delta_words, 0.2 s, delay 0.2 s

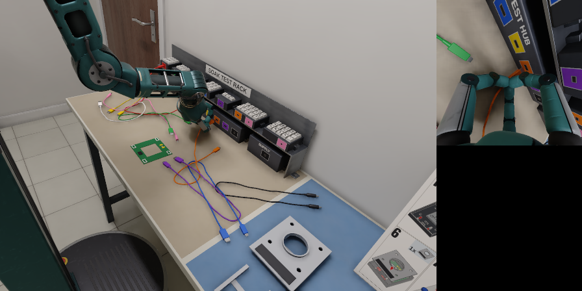R 8 526 826, 47 78 41, 87 -33 -36, 1, tips 0 -8 138, 6 4 136, -9 5 138. Base. Camera 554, 6 60 80, 100 -9 0

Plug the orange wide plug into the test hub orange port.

R right 5 away 3 tipaway 0 close 1t500509494i494496495m509495493 B500500500
